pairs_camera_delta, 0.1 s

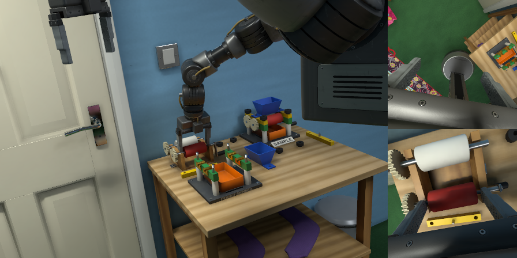R 0 57 1393, 1 84 55, 91 -24 35, 98. L -216 -160 783, 12 93 34, 52 -35 78, 110. Base. Camera 611, -12 -93 -34

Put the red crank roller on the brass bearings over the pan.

R: position x=+0 y=+0 z=+0 grip=-20 | L: position x=+0 y=+0 z=+0 | base forward=+0 left=+0 turn_left=+0.0
